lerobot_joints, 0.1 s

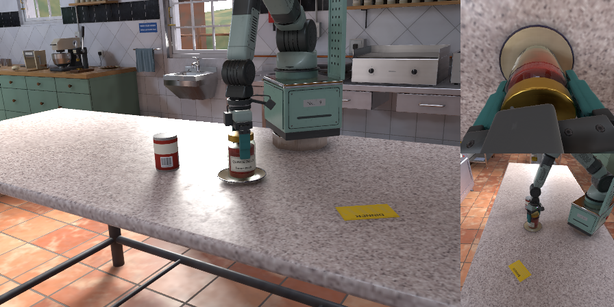R joints -50 47 -1 115 2 18 48, 282 295 993, 0 0 -100, 0 -100 0, 82. Camera 547 1525 1353, -18 -94 -28, -98 20 -4
{"j1.pos": -49.7, "j2.pos": 47.0, "j3.pos": -0.8, "j4.pos": 114.6, "j5.pos": 1.7, "j6.pos": 18.4, "j7.pos": 47.6, "grip.pos": 87}

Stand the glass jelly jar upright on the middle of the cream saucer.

{"j1.pos": -49.7, "j2.pos": 47.1, "j3.pos": -0.8, "j4.pos": 114.6, "j5.pos": 1.7, "j6.pos": 18.3, "j7.pos": 47.6, "grip.pos": 100}
